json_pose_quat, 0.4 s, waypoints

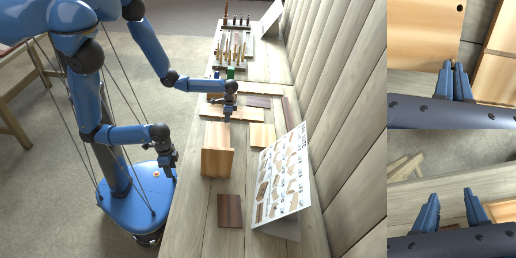R 324 -242 120, 12 -1 -99, 0 100 -1, 41. L 540 211 44, 0 0 -100, 0 100 0, 6. Base. Camera 531 -864 993, -12 71 -69, 99 16 -1
{"right": {"position": [0.324, -0.242, 0.120], "rotation": [0.060, 0.002, 0.998, -0.007], "gripper": 0.041}, "left": {"position": [0.540, 0.211, 0.044], "rotation": [0.001, -0.001, -1.000, -0.001], "gripper": 0.006}, "base": [0.000, 0.000, 0.000]}

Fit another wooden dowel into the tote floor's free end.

{"left": {"position": [0.540, 0.211, 0.039], "rotation": [0.000, -0.001, -1.000, -0.001], "gripper": 0.000}}
